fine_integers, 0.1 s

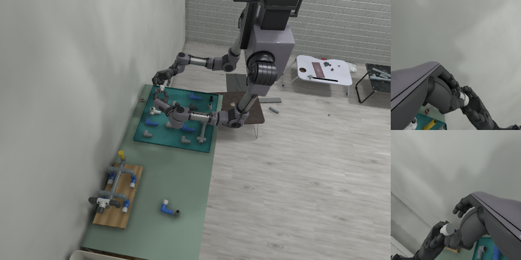R 537 -43 293, -3 100 0, 99 3 14, 55, tips 15 12 124, 24 82 125, 5 81 125, -11 40 66, -27 38 59. L 536 22 293, 3 -100 0, -99 -3 -14, 12, tips 15 -28 125, 21 -56 126, 5 -55 125, -12 -43 56, -28 -40 51. Base. Camera 349 1089 1428, -2 -57 -82, -100 -2 3
53662,-4280,29286,-11189,-13228,-12904,5496,1470,1169,12425,2366,8189,12537,500,8141,12520,-1128,3974,6590,-2706,3767,5906,53556,2176,29257,11659,-12939,13365,1227,1504,-2827,12464,2119,-5592,12581,500,-5517,12530,-1175,-4260,5567,-2777,-4025,5062,0,0,0

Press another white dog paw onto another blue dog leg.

53671,-4079,29285,-11188,-13234,-12904,5180,1470,1469,12425,2366,7889,12537,500,7841,12520,-1138,3972,6600,-2742,3785,5841,53550,2181,29256,11660,-12945,13362,0,1811,-5053,11753,2023,-4233,12080,500,-4660,12121,-1165,-4264,5559,-2736,-3954,5116,0,-5,0
